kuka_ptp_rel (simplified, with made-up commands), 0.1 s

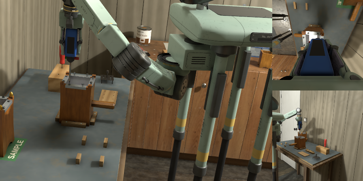R joints -51 115 55 96 53 113 -143, 614 -56 330, -2 -11 -99, 98 -19 0, 41. Torso joints 618. Base. Camera 743 1423 816, -24 -89 -39, -97 21 10

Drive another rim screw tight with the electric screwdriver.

PTP_REL {A1 -0.35, A2 0.14, A3 -0.42, A4 0.23, A5 -0.40, A6 0.14, A7 -0.20}
GRIP(28.1)
